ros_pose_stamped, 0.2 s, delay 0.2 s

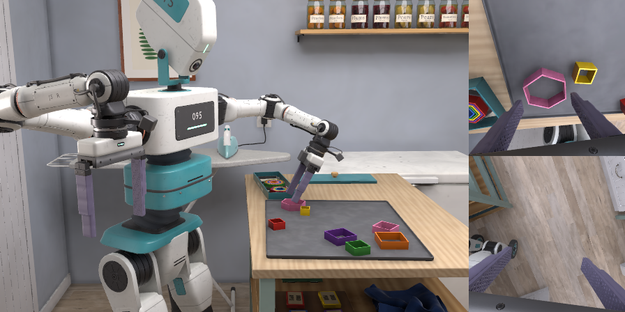R 307 -523 1096, 0 0 -100, 0 -100 0, 128. L 298 373 913, -38 -25 -89, 56 -83 0, 87. Base. Camera 975 -1213 1418, -49 85 -21, 87 50 -1
right_pose: {position: {x: 0.3075, y: -0.5225, z: 1.0962}, orientation: {x: 1.000, y: 0.000, z: 0.000, w: 0.000}}
right_gripper: {position: 0.1280}
left_pose: {position: {x: 0.2978, y: 0.3729, z: 0.9129}, orientation: {x: 0.930, y: 0.285, z: -0.222, w: 0.067}}
left_gripper: {position: 0.0873}
base: {forward: 0.0000, left: 0.0000, turn_left: 0.000}

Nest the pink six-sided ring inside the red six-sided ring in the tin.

right_pose: {position: {x: 0.3076, y: -0.5224, z: 1.0961}, orientation: {x: 1.000, y: 0.000, z: 0.000, w: 0.000}}
left_pose: {position: {x: 0.2978, y: 0.3729, z: 0.8968}, orientation: {x: 0.930, y: 0.285, z: -0.222, w: 0.067}}
left_gripper: {position: 0.0733}
base: {forward: -0.0002, left: 0.0000, turn_left: 0.000}
